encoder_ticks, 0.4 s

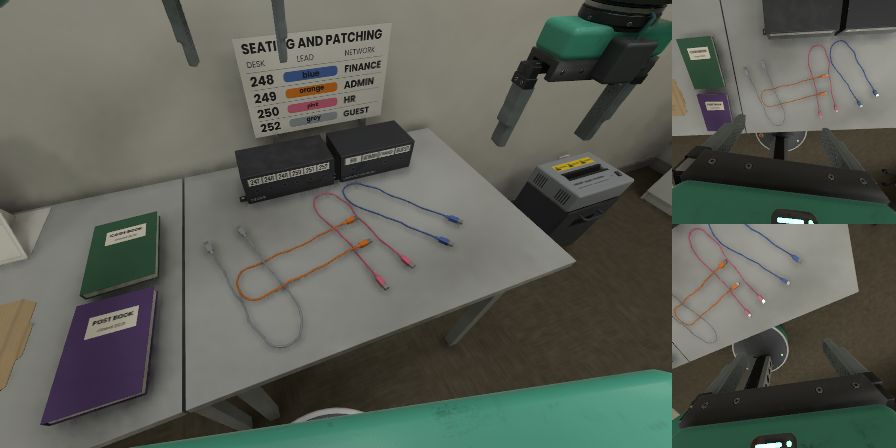R joints 113 64 -76 117 -63 115 -120, 429 -323 390, 0 0 -100, 0 -100 0, 110. L joints 111 20 -74 81 -72 115 -113, 573 69 453, 0 0 -100, 0 -100 0, 110. Torso joints 545. Base. Camera 133 -11 584, 66 -8 -75, -12 -99 0
3331,2776,1188,3380,1329,3358,688,110,3316,2277,1205,2966,1226,3360,767,110,545,0,0,2048

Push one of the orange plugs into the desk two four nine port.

3331,2775,1187,3379,1328,3358,688,110,3316,2277,1205,2965,1226,3360,766,110,545,-1,-26,2124
